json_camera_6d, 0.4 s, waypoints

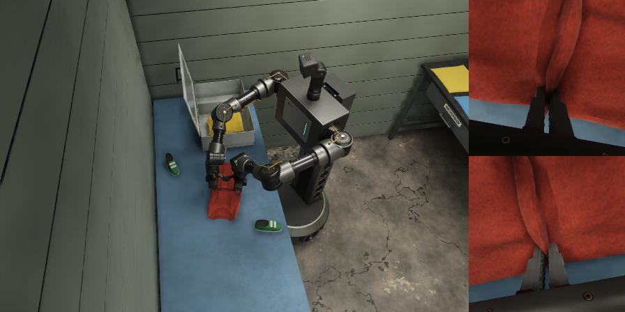R -109 185 2060, 4 61 79, -12 79 -60, 7. L 19 197 2051, -6 60 80, 12 -79 60, 7. Base. Camera 1772, 0 -60 -80
{"right": {"position": [-0.109, 0.185, 2.060], "rotation": [0.992, 0.069, -0.107, -0.119, 0.791, -0.600], "gripper": 0.007}, "left": {"position": [0.019, 0.197, 2.051], "rotation": [-0.992, -0.126, 0.024, 0.116, -0.793, 0.598], "gripper": 0.007}, "base": [0.000, 0.000, 0.000]}

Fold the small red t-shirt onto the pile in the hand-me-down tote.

{"right": {"position": [-0.110, 0.169, 2.037], "rotation": [0.992, 0.067, -0.108, -0.118, 0.792, -0.599], "gripper": 0.006}, "left": {"position": [0.019, 0.181, 2.028], "rotation": [-0.992, -0.124, 0.024, 0.114, -0.792, 0.599], "gripper": 0.006}, "base": [0.000, 0.000, 0.001]}
